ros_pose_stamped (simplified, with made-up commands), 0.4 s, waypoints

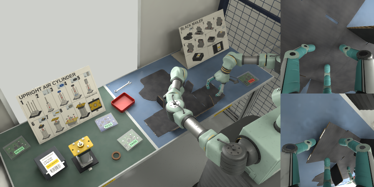R 547 -235 32, -2 28 -96, -6 96 28, 70, tips 0 -43 145, 38 21 145, -37 21 145. L 613 36 18, 0 -1 -100, 45 89 -1, 74, tips 0 45 147, 39 -23 147, -39 -22 147. Base. Camera -206 805 1318, 56 -35 -75, -52 -86 2
right_pose: {position: {x: 0.5474, y: -0.2350, z: 0.0323}, orientation: {x: 0.033, y: -0.990, z: -0.139, w: 0.005}}
right_gripper: {position: 0.0701}
right_thumb: {thumb_x: 0.0000, thumb_y: -0.0429, thumb_z: 0.1453}
right_index: {index_x: 0.0375, index_y: 0.0212, index_z: 0.1450}
right_middle: {middle_x: -0.0374, middle_y: 0.0214, middle_z: 0.1451}
left_pose: {position: {x: 0.6134, y: 0.0358, z: 0.0176}, orientation: {x: 0.232, y: 0.973, z: -0.005, w: 0.001}}
left_gripper: {position: 0.0742}
left_thumb: {thumb_x: 0.0000, thumb_y: 0.0453, thumb_z: 0.1467}
left_index: {index_x: 0.0391, index_y: -0.0226, index_z: 0.1466}
left_middle: {middle_x: -0.0390, middle_y: -0.0224, middle_z: 0.1469}
base: {forward: 0.0000, left: 0.0000, turn_left: 0.000}

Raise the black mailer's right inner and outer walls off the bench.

right_pose: {position: {x: 0.5441, y: -0.1921, z: 0.0323}, orientation: {x: 0.033, y: -0.990, z: -0.135, w: 0.004}}
right_gripper: {position: 0.0703}
right_thumb: {thumb_x: 0.0000, thumb_y: -0.0428, thumb_z: 0.1456}
right_index: {index_x: 0.0375, index_y: 0.0211, index_z: 0.1451}
right_middle: {middle_x: -0.0366, middle_y: 0.0208, middle_z: 0.1448}
left_pose: {position: {x: 0.6137, y: 0.0357, z: 0.0074}, orientation: {x: 0.227, y: 0.974, z: -0.001, w: 0.000}}
left_gripper: {position: 0.0748}
left_thumb: {thumb_x: 0.0000, thumb_y: 0.0455, thumb_z: 0.1465}
left_index: {index_x: 0.0323, index_y: -0.0236, index_z: 0.1468}
left_middle: {middle_x: -0.0419, middle_y: -0.0260, middle_z: 0.1474}
base: {forward: 0.0000, left: -0.0001, turn_left: 0.000}
